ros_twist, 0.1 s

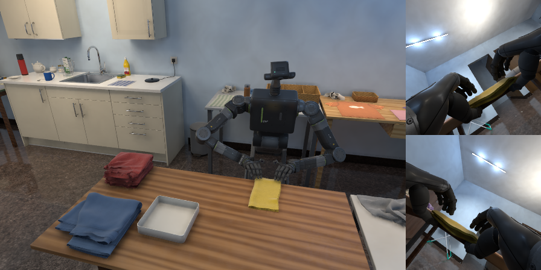R 506 -48 6, 84 34 -42, 39 15 91, 34, tips 15 23 124, 21 71 126, 4 72 125, -12 70 122, -28 72 109. L 506 48 7, 84 -34 -43, -40 15 -91, 34, tips 15 -23 125, 21 -71 125, 4 -73 125, -12 -70 122, -28 -72 109. Base. Camera 1762 -29 843, -88 -23 -42, -24 97 -2

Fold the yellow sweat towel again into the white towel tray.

right_twist: {linear: {x: -0.005, y: 0.001, z: 0.006}, angular: {x: 0.00, y: 0.00, z: 0.00}}
right_gripper: {position: 0.026}
right_thumb: {thumb_x: 0.000, thumb_y: -0.026, thumb_z: 0.009}
right_index: {index_x: 0.000, index_y: 0.006, index_z: 0.010}
right_middle: {middle_x: 0.000, middle_y: -0.011, middle_z: 0.005}
right_ring: {ring_x: 0.000, ring_y: -0.011, ring_z: 0.000}
right_little: {little_x: 0.000, little_y: 0.000, little_z: 0.000}
left_twist: {linear: {x: -0.005, y: 0.006, z: 0.011}, angular: {x: 0.00, y: 0.00, z: 0.00}}
left_gripper: {position: 0.025}
left_thumb: {thumb_x: 0.000, thumb_y: 0.023, thumb_z: 0.009}
left_index: {index_x: 0.000, index_y: 0.000, index_z: 0.000}
left_middle: {middle_x: 0.000, middle_y: 0.012, middle_z: 0.000}
left_ring: {ring_x: 0.000, ring_y: 0.009, ring_z: 0.000}
left_little: {little_x: 0.000, little_y: 0.009, little_z: 0.000}
cmd_vel: {linear: {x: 0.000, y: 0.000}, angular: {z: 0.00}}
